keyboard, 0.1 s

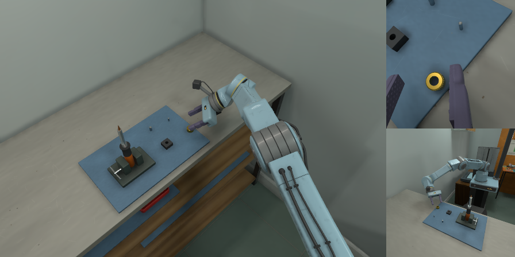R -16 763 685, -82 57 -2, -3 0 100, 54. Base. Camera 825, -1 78 63, 100 2 0

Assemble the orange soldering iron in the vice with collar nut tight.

> a1 f9 s3
